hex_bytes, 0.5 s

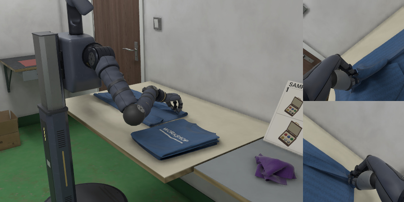R 123 646 1750, 34 91 24, 74 -41 53, 0, tips 15 41 125, 22 51 126, 3 51 125, -12 47 122, -28 49 109. L -208 616 2108, 23 96 17, -78 29 -55, 0, tips 15 -38 125, 22 -52 126, 4 -49 126, -13 -47 121, -28 -48 109. Base. Camera 1489, -1 32 95, 100 2 0

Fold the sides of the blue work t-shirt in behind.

7F97AE874800800800FFF8008008008008008008008008008008008008008008007DA88893679A8097FCFFF800800800800800800800800800800800800800800800800800800
